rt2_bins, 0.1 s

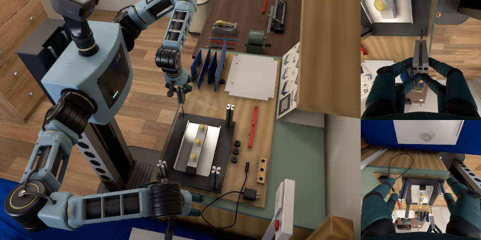R 441 -348 1006, -3 32 -95, -100 -9 0, 100, tips 18 -58 131, 19 58 131, -19 58 131, -19 -58 131. L 316 112 997, 2 35 -94, -100 1 -2, 19, tips 19 17 131, 19 -18 131, -19 -4 131, -19 6 131. Base. Camera 588 -615 1793, -23 56 -79, 96 27 -9

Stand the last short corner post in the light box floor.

0 128 128 128 128 128 128 28 128 128 128 128 128 128 128 128 128 128 128 128 128 128 127 128 128 128 246 128 128 128 128 128 128 128 128 128 128 128 128 128 128 128
